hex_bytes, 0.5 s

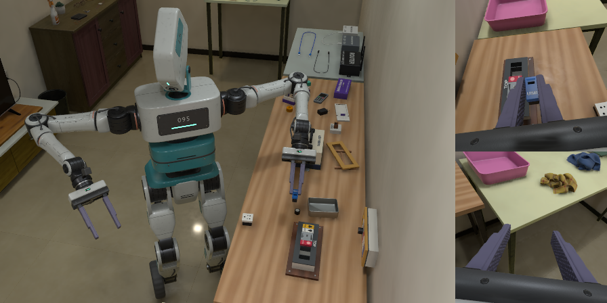R -428 1103 1076, 50 54 -67, -80 0 -60, 70. L 240 1132 1294, -14 62 -77, -98 0 18, 20. Base. Camera 1339, -1 59 81, 100 2 0

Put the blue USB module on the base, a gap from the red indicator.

80080080080080080074289675EA33B9482453BFF3800800800
